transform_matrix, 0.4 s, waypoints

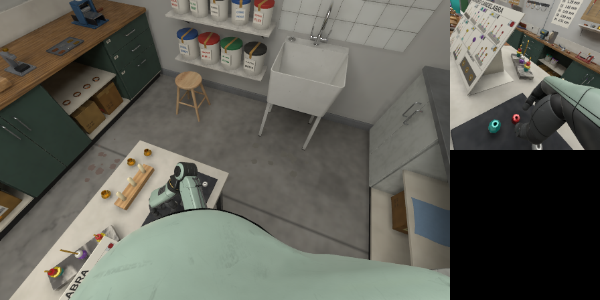R 430 140 70, -26 6 -96, 21 98 1, 20, tips 19 29 148, 20 83 150, 8 53 90, -13 49 80. Base. Camera 98 -23 953, 53 -18 -83, -32 -95 0
matrix: -0.944 0.209 -0.256 0.430 0.199 0.978 0.063 0.140 0.263 0.008 -0.965 0.070; gripper: 0.020; thumb: 0.019 0.029 0.148; index: 0.020 0.083 0.150; middle: 0.008 0.053 0.090; ring: -0.013 0.049 0.080
base: 0.000 0.000 0.000

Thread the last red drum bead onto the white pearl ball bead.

matrix: -0.945 0.207 -0.255 0.426 0.198 0.978 0.060 0.149 0.262 0.006 -0.965 0.058; gripper: 0.019
